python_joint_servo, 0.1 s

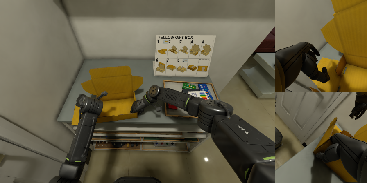R joints 56 13 -90 50 116 -52 -87, 495 2 779, -2 8 -100, -22 97 8, 2, tips 14 36 103, 14 51 104, 4 51 103, -11 50 102, -24 50 91. L joints 3 6 -10 110 -34 -81 72, 506 265 892, 34 4 -94, -47 -86 -21, 25, tips 14 -13 90, 13 -66 91, 5 -36 62, -8 -34 55, -18 -33 50. Torso joints 793. Base. Camera 124 -1 1458, 63 0 -78, 0 -100 0
right.servo_j([0.986, 0.233, -1.566, 0.874, 2.023, -0.912, -1.527])
right.gripper.move(0.002)
right.move_thumb(0.014, 0.036, 0.103)
right.move_index(0.014, 0.051, 0.104)
right.move_middle(0.004, 0.051, 0.103)
right.move_ring(-0.011, 0.050, 0.102)
right.move_little(-0.024, 0.050, 0.091)
left.servo_j([0.058, 0.107, -0.169, 1.924, -0.593, -1.409, 1.260])
left.gripper.move(0.025)
left.move_thumb(0.014, -0.013, 0.090)
left.move_index(0.013, -0.066, 0.091)
left.move_middle(0.005, -0.036, 0.062)
left.move_ring(-0.008, -0.034, 0.055)
left.move_little(-0.018, -0.033, 0.050)
torso.move(0.793)
base.move(0.000, 0.000, 0.000)

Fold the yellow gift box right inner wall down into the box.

right.servo_j([0.963, 0.193, -1.559, 0.793, 2.030, -0.920, -1.569])
right.gripper.move(0.000)
right.move_thumb(0.020, 0.075, 0.074)
right.move_index(0.017, 0.031, 0.095)
right.move_middle(0.004, 0.042, 0.099)
right.move_ring(-0.010, 0.046, 0.101)
right.move_little(-0.023, 0.049, 0.091)
left.servo_j([0.064, 0.107, -0.168, 1.917, -0.590, -1.410, 1.259])
left.move_thumb(0.013, -0.013, 0.090)
left.move_middle(0.006, -0.036, 0.062)
torso.move(0.792)
